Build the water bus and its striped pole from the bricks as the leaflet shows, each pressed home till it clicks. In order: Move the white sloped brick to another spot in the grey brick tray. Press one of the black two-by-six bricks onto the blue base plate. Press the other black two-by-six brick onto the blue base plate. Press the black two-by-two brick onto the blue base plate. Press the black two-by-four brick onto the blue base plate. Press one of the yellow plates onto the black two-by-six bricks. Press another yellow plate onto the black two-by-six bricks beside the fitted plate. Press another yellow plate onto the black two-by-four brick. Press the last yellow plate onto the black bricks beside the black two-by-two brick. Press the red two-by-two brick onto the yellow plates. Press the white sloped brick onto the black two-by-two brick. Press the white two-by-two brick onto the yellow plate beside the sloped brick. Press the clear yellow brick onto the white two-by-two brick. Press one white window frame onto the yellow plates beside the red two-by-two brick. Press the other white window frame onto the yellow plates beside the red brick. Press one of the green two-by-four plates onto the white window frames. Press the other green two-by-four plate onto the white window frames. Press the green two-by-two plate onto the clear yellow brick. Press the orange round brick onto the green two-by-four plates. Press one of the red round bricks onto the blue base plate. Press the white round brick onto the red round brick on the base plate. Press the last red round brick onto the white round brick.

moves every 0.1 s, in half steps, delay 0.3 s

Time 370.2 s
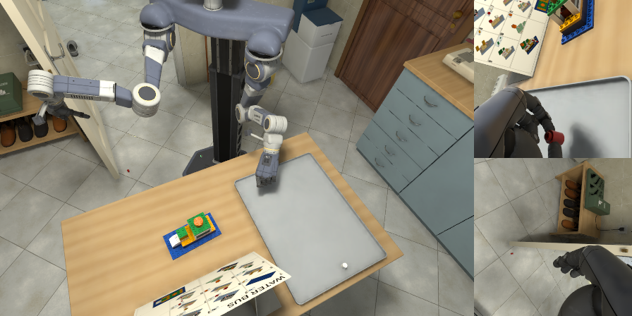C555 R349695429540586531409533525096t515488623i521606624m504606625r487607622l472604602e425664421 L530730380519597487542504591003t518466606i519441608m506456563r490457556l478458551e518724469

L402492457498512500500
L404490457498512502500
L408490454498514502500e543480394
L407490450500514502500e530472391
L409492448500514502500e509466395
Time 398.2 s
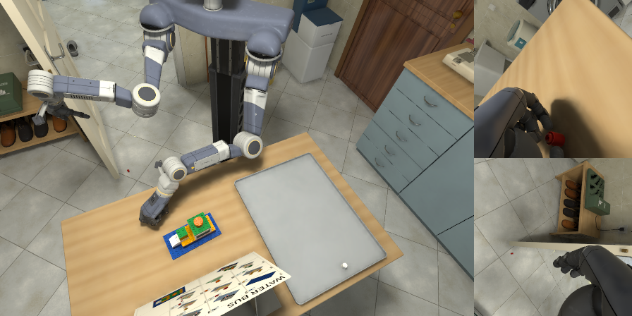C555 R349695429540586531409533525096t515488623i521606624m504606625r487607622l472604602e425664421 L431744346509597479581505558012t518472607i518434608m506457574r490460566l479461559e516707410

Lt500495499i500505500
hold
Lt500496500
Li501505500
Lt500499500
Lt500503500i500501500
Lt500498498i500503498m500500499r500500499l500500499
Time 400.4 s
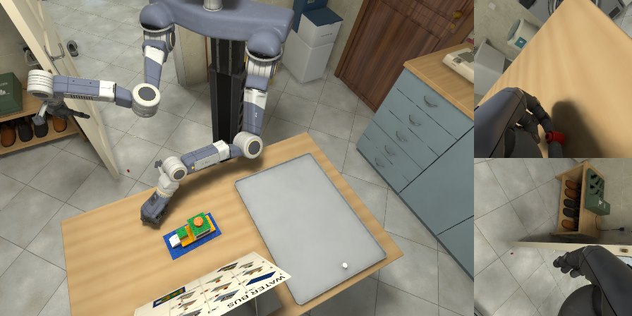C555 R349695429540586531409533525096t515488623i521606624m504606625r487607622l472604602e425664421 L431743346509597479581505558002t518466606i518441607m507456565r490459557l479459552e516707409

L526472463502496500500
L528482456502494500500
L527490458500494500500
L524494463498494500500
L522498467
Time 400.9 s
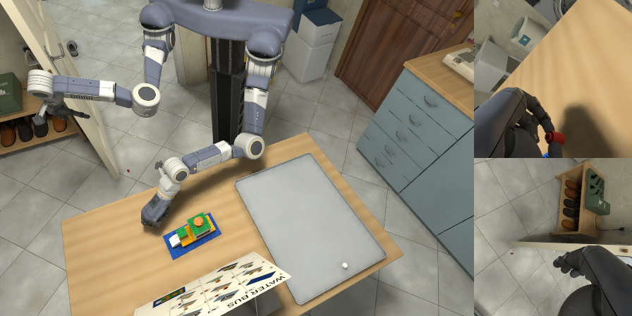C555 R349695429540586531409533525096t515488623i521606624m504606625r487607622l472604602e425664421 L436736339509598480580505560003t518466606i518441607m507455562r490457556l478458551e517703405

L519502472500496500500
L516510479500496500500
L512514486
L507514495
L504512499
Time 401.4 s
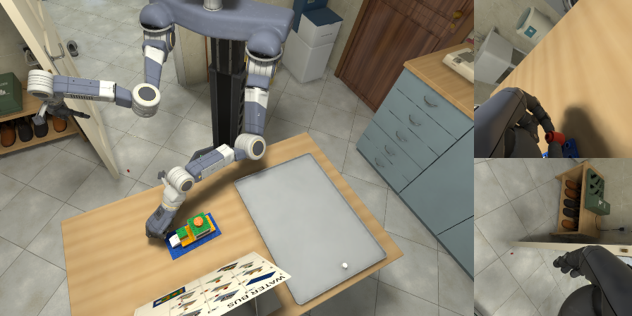C555 R349695429540586531409533525096t515488623i521606624m504606625r487607622l472604602e425664421 L441736329510598480577505564003t518466606i518441607m507455562r490457556l478458551e517700403

L500508502
L500504502
hold
hold
hold
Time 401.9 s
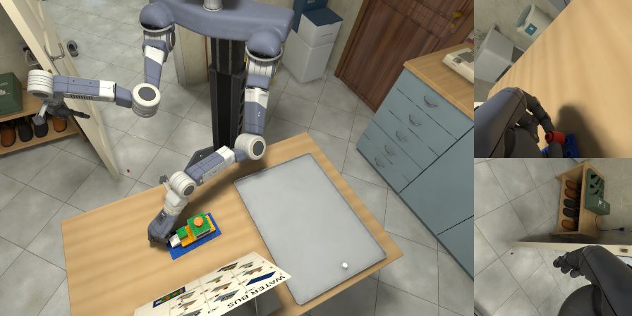C555 R349695429540586531409533525096t515488623i521606624m504606625r487607622l472604602e425664421 L442739327510597480577505564003t518466606i518441607m507455562r490457556l478458551e517700403

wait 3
L502504502502500500500
L502508502504500499500
L502506502
hold
hold
L500500502
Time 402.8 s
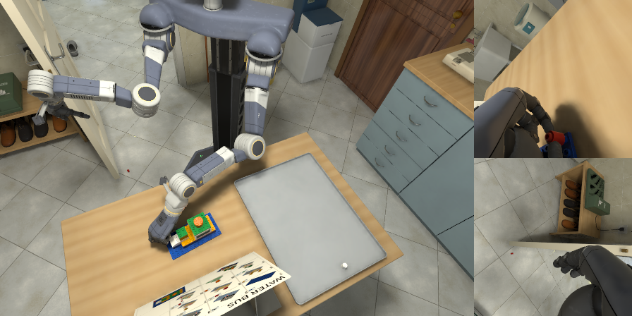C555 R349695429540586531409533525096t515488623i521606624m504606625r487607622l472604602e425664421 L443741327511598482577503564003t518466606i518441607m507455562r490457556l478458551e517700403

hold
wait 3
L503500504
L503502504
L500504502
L500504502
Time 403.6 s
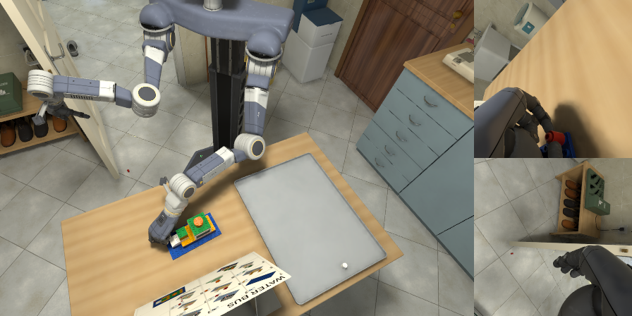C555 R349695429540586531409533525096t515488623i521606624m504606625r487607622l472604602e425664421 L443741327511598482577503564003t518466606i518441607m507455562r490457556l478458551e517700403

hold
hold
L500500502
L500498502
L502496502
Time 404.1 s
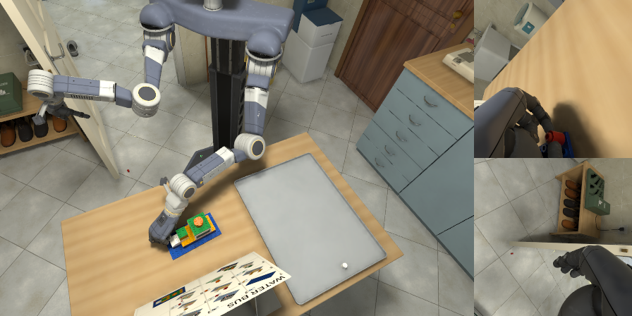C555 R349695429540586531409533525096t515488623i521606624m504606625r487607622l472604602e425664421 L443742327511598482577503564003t518466606i518441607m507455562r490457556l478458551e517700403

hold
L502498500
L502500502
L500502502
L500504502
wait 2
L500504502
L500506502
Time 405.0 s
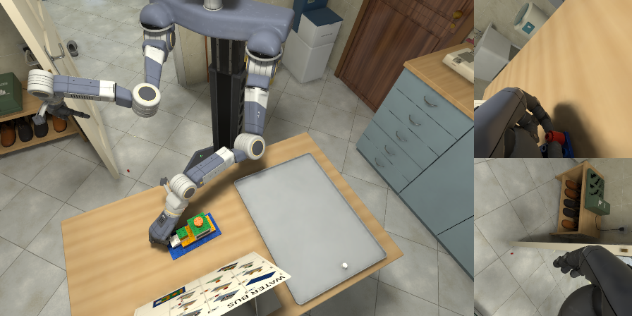C555 R349695429540586531409533525096t515488623i521606624m504606625r487607622l472604602e425664421 L443742327511598482577504564003t518466606i518441607m507455562r490457556l478458551e517700403

L500506502
L501506504
hold
hold
L500498502500500500500
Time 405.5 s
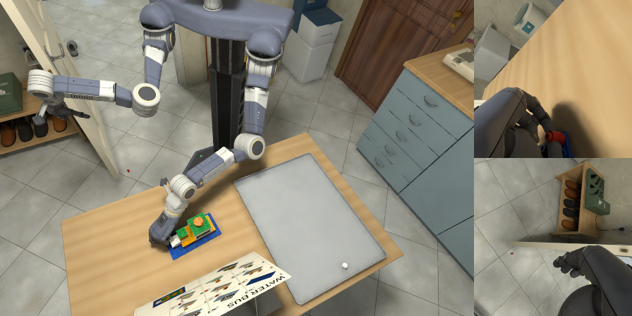C555 R349695429540586531409533525096t515488623i521606624m504606625r487607622l472604602e425664421 L443742327511598482577504564003t518466606i518441607m507455562r490457556l478458551e517700403

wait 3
Lt501493497
Lt501497499i501504499
Lt500501500i500499500
Lt500502500i500498500
L502500502t500504501i500497499
Lt500504501i500496500
Lt500503500
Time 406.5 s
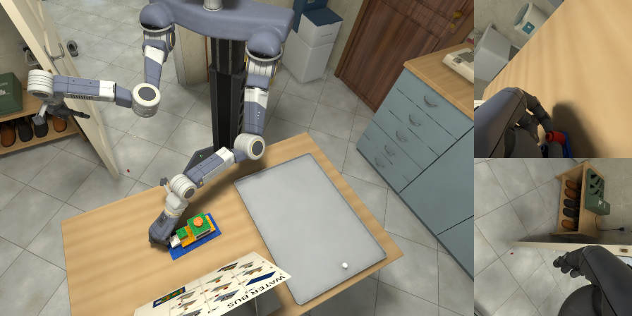C555 R349695429540586531409533525096t515488623i521606624m504606625r487607622l472604602e425664421 L443742327510598482577504564005t518467606i518440608m507455562r490457556l478458551e517701403

Li499497500m500501504r500501502l500501502
Lm500501506r500502506l500501503
L500494502t499500500r500501504l501503504
L500490502m500500506r500503504l501501505
L500474502m500500505r500502504
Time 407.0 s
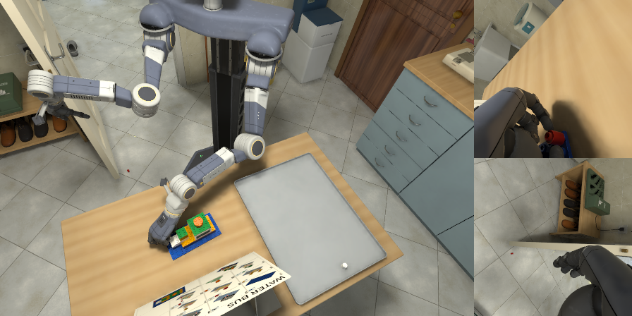C555 R349695429540586531409533525096t515488623i521606624m504606625r487607622l472604602e425664421 L443742327511598482577504564011t518472606i518435607m507455564r490458557l478459552e517701403

L503456504m500501505l500500503
L505438503
L507424503500498500500r500499502l500500502
L527420505500490500500
L556422508502480502500
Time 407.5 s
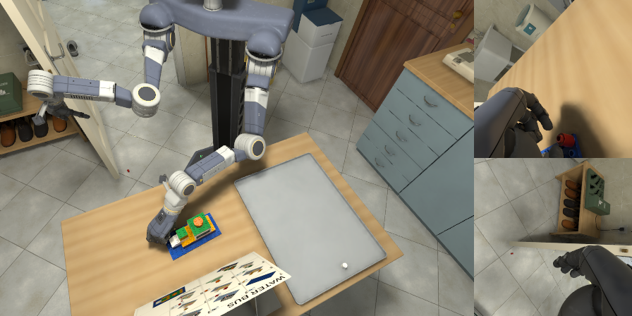C555 R349695428540586531409533525096t515488623i521606624m504606625r487607622l472604602e425664421 L443736327510598482577504564011t517472606i517434607m507456573r490461564l478461558e517700402

L581442511505472505500
L596466510505466505500
L603486509505462505500e544522518
L603498509505462505500
L603506507505462505500
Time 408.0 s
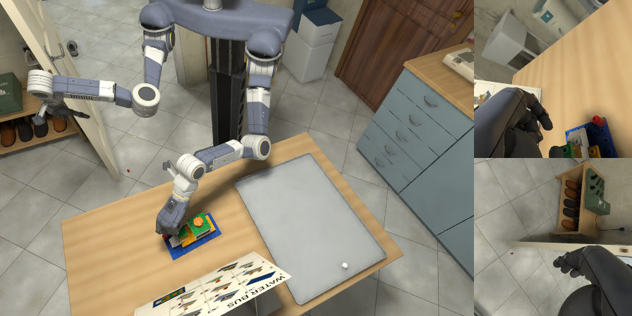C555 R349695429540586531409533525096t515488623i521606624m504606625r487607622l472604602e425664421 L456717329511598485565505576011t517472606i517434607m507457574r490460566l478461560e522699401

L601508505503462507500
L600510503503462507500
L600510501503462506500
L597510498501464506500
L597512496501464506500
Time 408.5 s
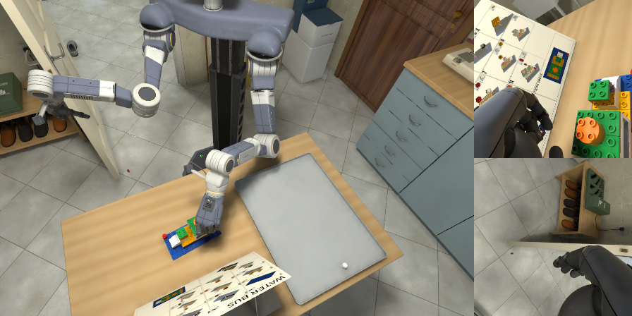C555 R349695428540586531409533525096t515488623i521606624m504606625r487607622l472604602e425664421 L484717331508599492533505594011t517472606i517434607m507457574r490460566l478461560e533706409

L597512494501462506500e522508520
L597510494500462508500
L598508492500464508500
L596510490499464506500
L595510488497462505500
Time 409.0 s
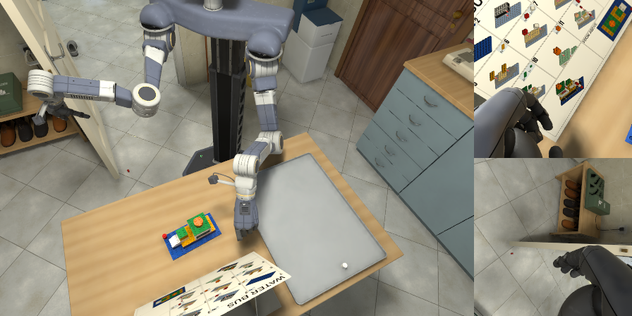C555 R349695428540586531409533525096t515488623i521606624m504606625r487607622l472604602e425664421 L511721329503600496497504600011t517472606i517434607m507457574r490460566l478461560e539711416

L595510486497462507500
L595510484497464507500
L594508482497462505500e519490492
L594508480495462505500
L594510478495464505500
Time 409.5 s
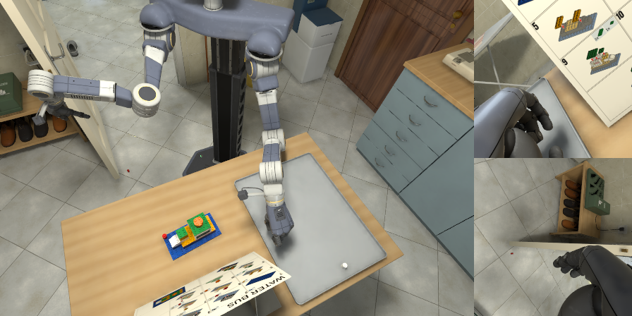C555 R349695428540586531409533525096t515488623i521606624m504606625r487607622l472604602e425664421 L538724325497600494462504593011t517472606i517434607m507457574r490460566l478461560e543713420

L593510476495464505500
L591510477495462505500
L591508475493462505500
L590508471493462503500
L592510468493462503500
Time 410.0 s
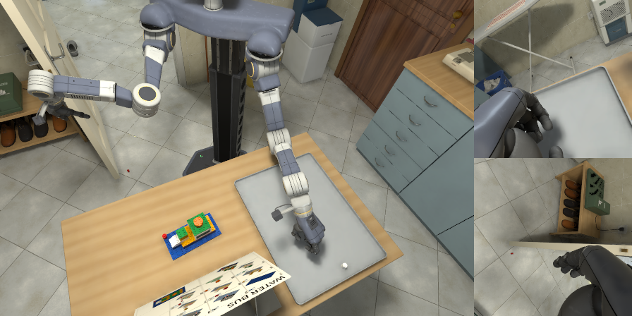C555 R349695428540586531409533525096t515488623i521606624m504606625r487607622l472604602e425664421 L564727318494599489432504573011t517472606i517434607m507457574r490460566l478461560e547709417

L590510469493464503500
L582512470494466501500
L572516470494470499500
L553524478494478499500
L534528485496486501500
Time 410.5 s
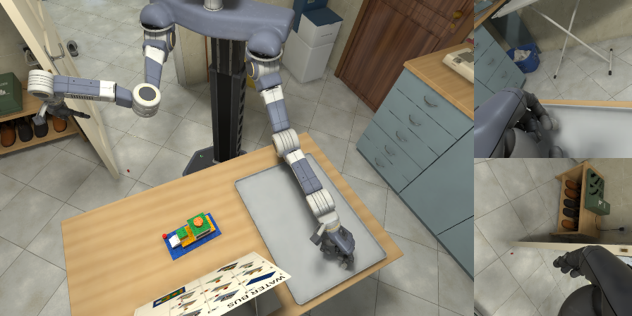C555 R349695428540586531409533525096t515488623i521606624m504606625r487607622l472604602e425664421 L589730309495598481411504545011t517472606i517434607m507457574r490460566l478461560e551700408

L517524493498492500500
L506516499
L498508502
hold
L499498504
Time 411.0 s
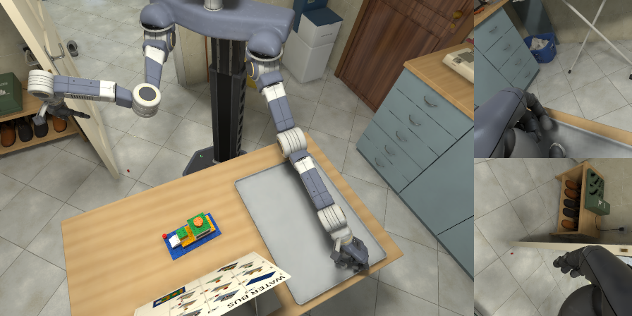C555 R349695428540586531409533525096t515488623i521606624m504606625r487607622l472604602e425664421 L600738304497598478405504530011t517472606i517434607m507457574r490460566l478461560e553689400

hold
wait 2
L497496505
hold
L496496503
hold
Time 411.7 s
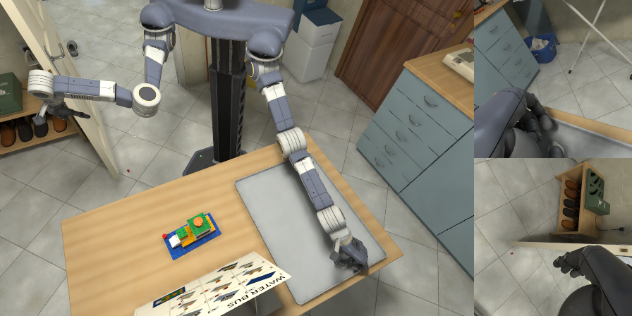C555 R349695428540586531409533525096t515488623i521606624m504606625r487607622l472604602e425664421 L601739304498598478405504530011t517472606i517434607m507457574r490460566l478461560e553689400

hold
hold
L497498507500498498500
L498500511500496498500
L496508511500494500500
L498514511
